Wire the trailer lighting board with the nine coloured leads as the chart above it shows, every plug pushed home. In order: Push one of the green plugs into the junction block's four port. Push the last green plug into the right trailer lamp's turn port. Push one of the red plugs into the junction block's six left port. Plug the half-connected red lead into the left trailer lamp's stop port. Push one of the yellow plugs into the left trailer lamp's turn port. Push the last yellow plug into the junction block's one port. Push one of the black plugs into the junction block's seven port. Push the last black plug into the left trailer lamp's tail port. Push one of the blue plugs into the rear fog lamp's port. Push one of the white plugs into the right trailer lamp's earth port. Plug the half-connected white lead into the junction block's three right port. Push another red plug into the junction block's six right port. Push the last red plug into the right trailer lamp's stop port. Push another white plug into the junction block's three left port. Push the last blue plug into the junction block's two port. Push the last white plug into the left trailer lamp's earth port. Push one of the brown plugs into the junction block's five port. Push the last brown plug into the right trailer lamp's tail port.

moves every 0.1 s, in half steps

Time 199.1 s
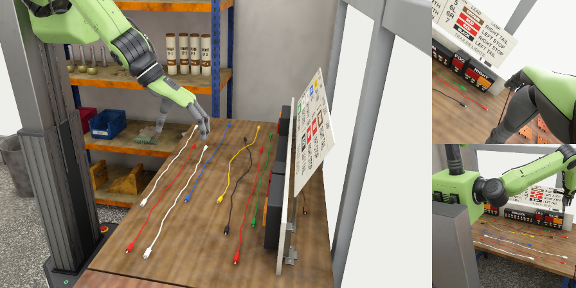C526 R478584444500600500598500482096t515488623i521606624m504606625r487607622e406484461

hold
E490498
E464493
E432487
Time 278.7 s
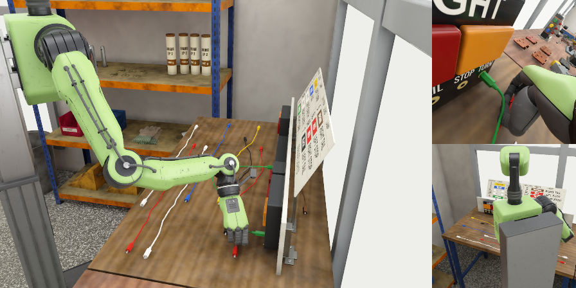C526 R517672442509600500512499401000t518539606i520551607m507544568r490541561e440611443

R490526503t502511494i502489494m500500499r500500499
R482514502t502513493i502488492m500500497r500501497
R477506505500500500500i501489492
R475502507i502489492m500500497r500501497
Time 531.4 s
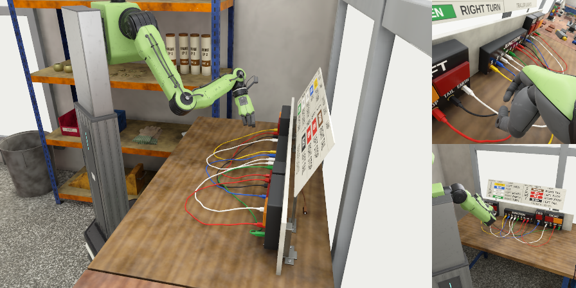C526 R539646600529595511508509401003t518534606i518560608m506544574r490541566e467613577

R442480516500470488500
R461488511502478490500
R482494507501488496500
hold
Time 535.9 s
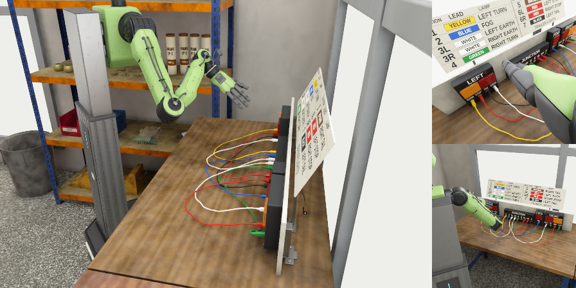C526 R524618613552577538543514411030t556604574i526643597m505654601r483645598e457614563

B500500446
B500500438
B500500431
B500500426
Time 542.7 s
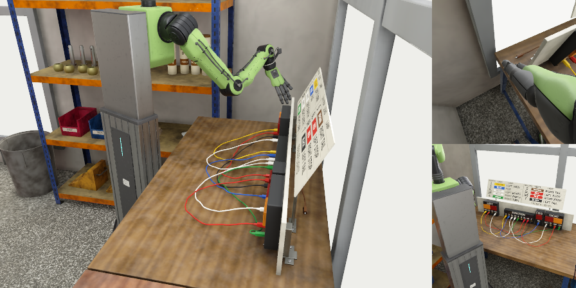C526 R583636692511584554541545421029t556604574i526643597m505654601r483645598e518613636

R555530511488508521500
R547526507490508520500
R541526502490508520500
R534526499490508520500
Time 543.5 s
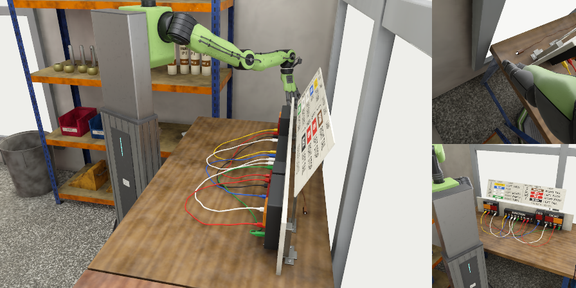C526 R595648693490590543520544413029t556604574i526643597m505654601r483645598e532587654

R495516493497502510500
R495508496
hold
hold
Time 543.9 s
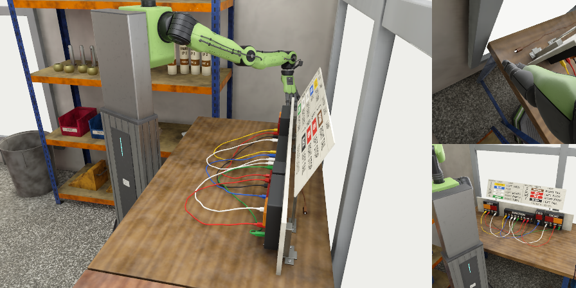C526 R594649693488590543519544412029t556604574i526643597m505654601r483645598e533584655

hold
R513504491501508494500
R529508481503518488500
R546512469504526482500
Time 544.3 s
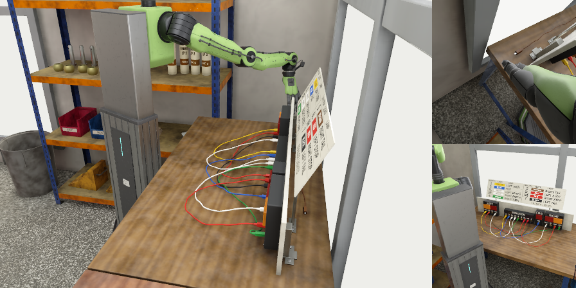C526 R599650690496589545514545412029t556604574i526643597m505654601r483645598e533584654

R555512460507532477500
R556512454507536477500
R554508448507540477500
R549504444506540478500
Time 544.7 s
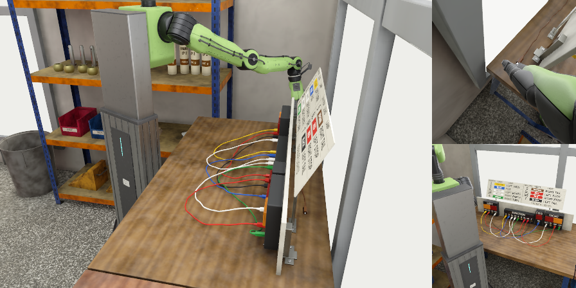C526 R612652680524585546497548412029t556604574i526643597m505654601r483645598e535586648

R546502438505540480500
R540500435504542482500
R536500431505542485500
R530502428504544487500
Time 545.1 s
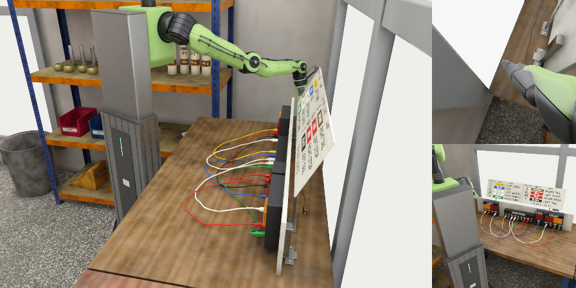C526 R621652666547579538477553418029t556604574i526643597m505654601r483645598e537588641

R522506426503542488500
R513510431500538491500
R506512441502534492500
R502514459501526494500
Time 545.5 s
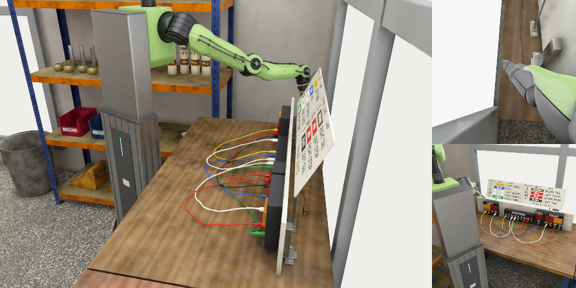C526 R625654651561575524460556427029t556604574i526643597m505654601r483645598e538590635

R500516478503518495500
R501514489503512495500
R502512492503510495500
R501508494502506496500
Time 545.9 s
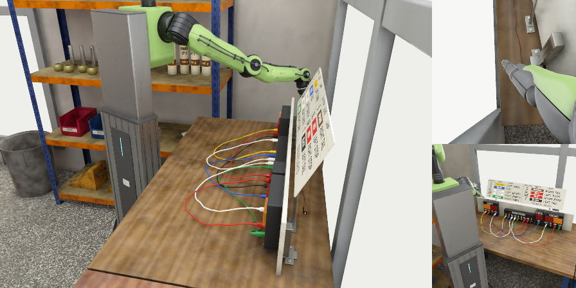C526 R625657649566573520456559432029t556604574i526643597m505654601r483645598e538591634

hold
hold
hold
hold
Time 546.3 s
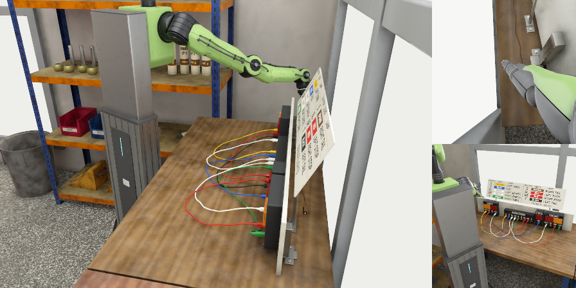C526 R625657648566572520456559433029t556604574i526643597m505654601r483645597e538591634

R498500517500492500500
R497500534500482500500
R495498547501478498500
R493496550502480496500
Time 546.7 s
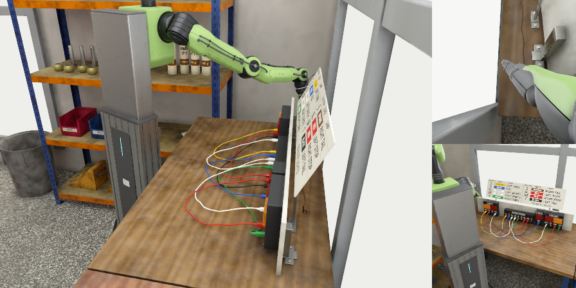C526 R624657656564572528464560428029t556604574i526643597m505654601r483645597e537592635

R491498551502480496500
R489500550501478498500
R484502548499476502500
R480502546496474503500m499499501
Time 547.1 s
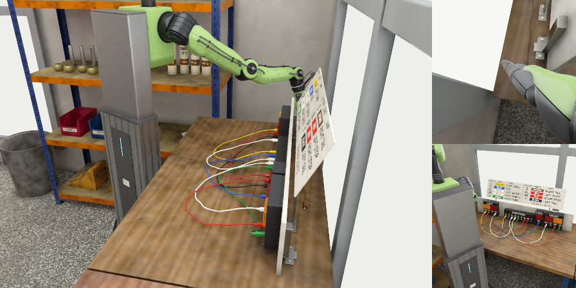C526 R621657666558572538477559423029t556604574i526643597m505654601r483645597e534595637

R475504543496474505500
R471504541496474505500
R466506537494472504500
R464506534494472504500
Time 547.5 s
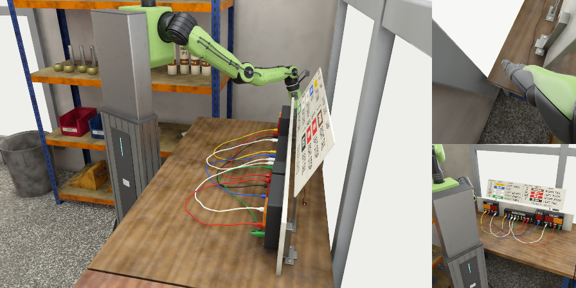C526 R614658675548575545491555417029t556604574i526643597m505653602r483645597e530600638

R461506530494472504500
R459506529494474504500
R456506526495474502500
R454506522495472502500
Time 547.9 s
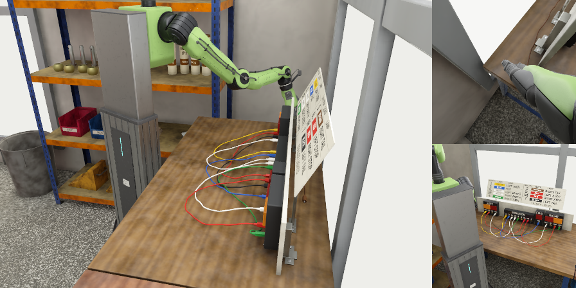C526 R605660680537578550507551414029t556604574i526643597m505653602r483645597e525606637

R452506521495472502500
R452504521496474500500
R451504518496474500500
R450504516496476500500
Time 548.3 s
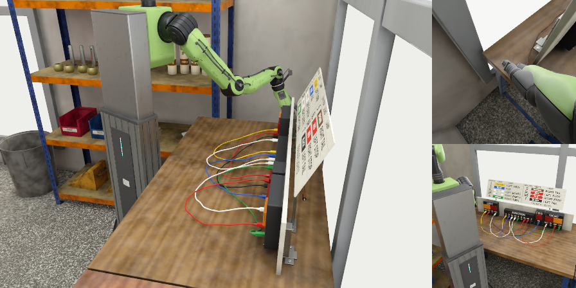C526 R594660684526581553524548416029t556604574i526643597m505653602r483645597e519613633

R451504514497476501500
R449504513497476501500
R449502513497476501500
R447502512498478499500
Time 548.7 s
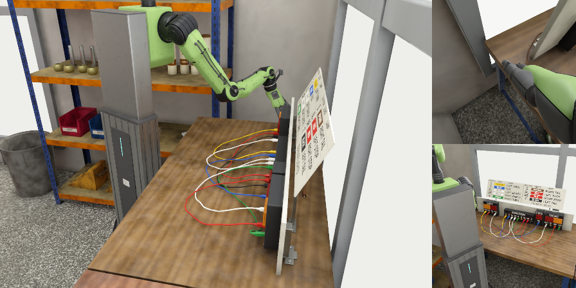C526 R583661686516582555538546420029t556604574i526643597m505653602r483645597e513618630

R448502510500478500500
R448502510500480500500
R448502510500480500500
R447500508500480500500
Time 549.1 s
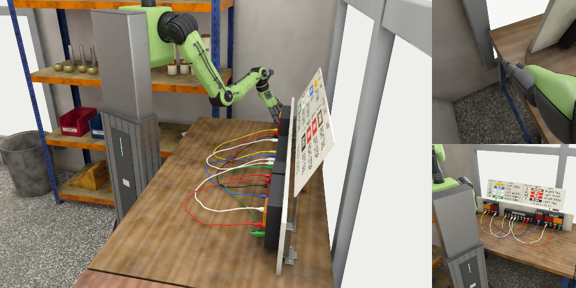C526 R572661688508582557550546426029t556604574i526643597m505653602r483645597e506623626

R447500508499480502500
R449500509502482501500m499500500
R458492509502486501500
R469482505503492499500
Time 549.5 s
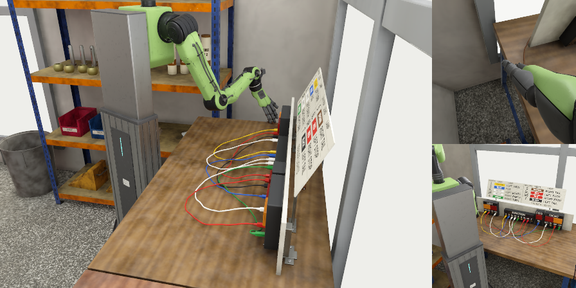C526 R563660689502582557558546433029t556604574i526643597m504653602r483645597e500626623

R485474504
R497470501501500498500
R502478501501500498500
hold
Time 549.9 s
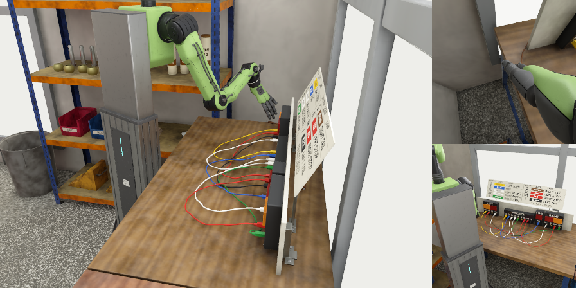C526 R562655689502581558559546434029t556604574i526643597m504653602r483645597e500626623

hold
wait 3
Rt510492505i498496505m500493507r500498502
Rt522467521i494485515m499455524r501475518
Rt514437539i491477520m500409509r503430520
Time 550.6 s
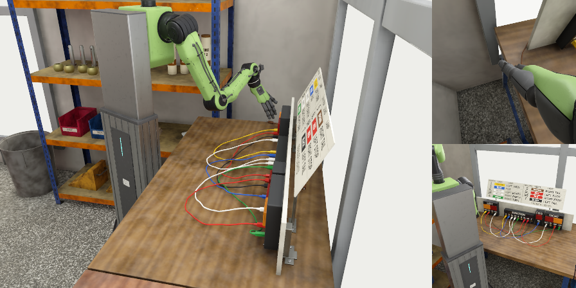C526 R562655689502581558559546434029t566595580i524638603m504640613r483639603e500626623

Rt480415545i491470520m502404470r506404485
Rt442414530i495476513m503439450r506424452
Rt446444513m502480462r504466451
Rt467470499
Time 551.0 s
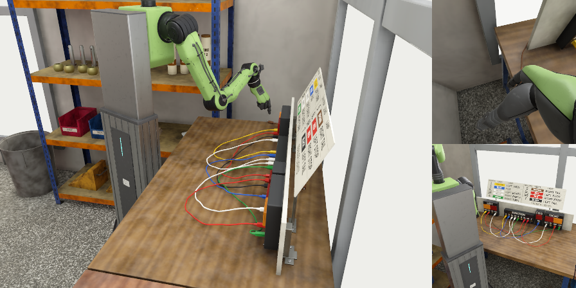C526 R561655689502581558559546434062t528499626i516607623m506544578r489540574e500626623

Rt488489497r501500492
Rt495495498m500500499
Rr500500499
hold
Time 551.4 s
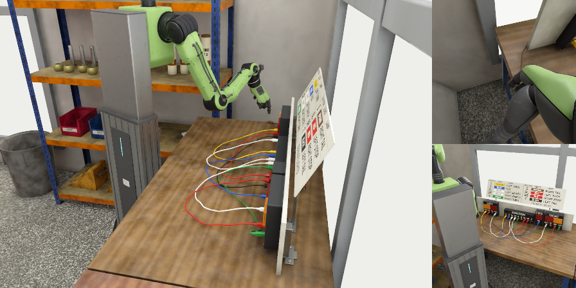C526 R562655689502581558559546434072t516488623i516606624m506544575r490540566e500626623

hold
R499498497497490496500t499508502i499492502
R496496494495478493500t500516501i500483500
R490496484490464488500t500516499i500483498
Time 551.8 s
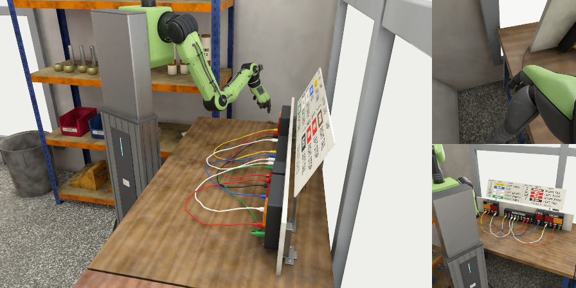C526 R561655689500582557565543437061t515495624i515597625m506544575r490540566e499627622

R485494477485454486500t500512495i500488492
R480492468478450485500t500510488i500488483
R478492467478448485500t501511485i501489486
R479494470479450483500t501510487i501490491
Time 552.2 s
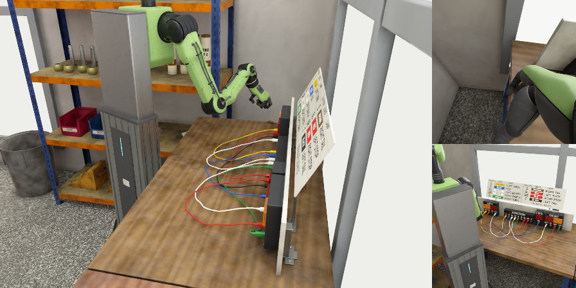C526 R557654682492590543587528460034t516512613i516578610m506544575r490540566e498628614

R481494475481454484500t501513493i501490498
R488494483484462488500i501490500
R493496492488474492500t501510499i501495500
R498498499493486497500t500503500i500499500
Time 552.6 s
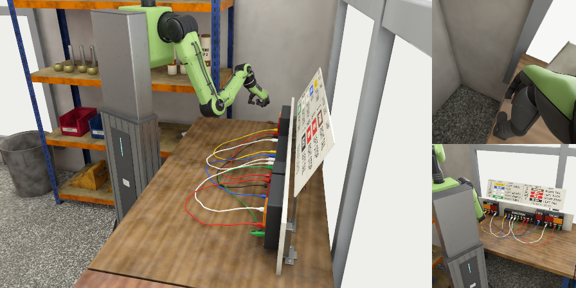C526 R554653677490595530597515483015t517525606i517567608m506544574r490540566e496628608

R500500500498496499500t500498499i501497498m500500499r500500499
R500500500t500497500i500498500m501500500r499500500
Rt501502500m501500500
Rm500500501
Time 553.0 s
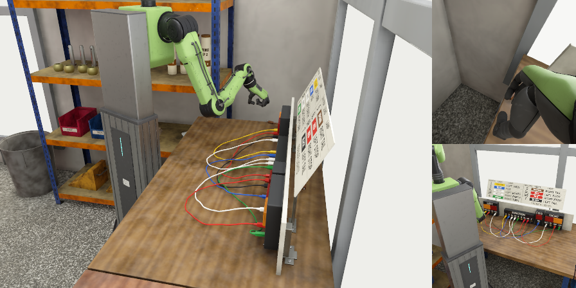C526 R554653677490595529598515485015t517525606i518565608m507544574r490540566e496628608

Rt500504500m499500500
Rt500503499i501495498m499500499r501500499 B500500499
Rt500501499i500498499m500500499r501500500 B499500490
Rt500505498i501495498m500500498r500500498 B496500472
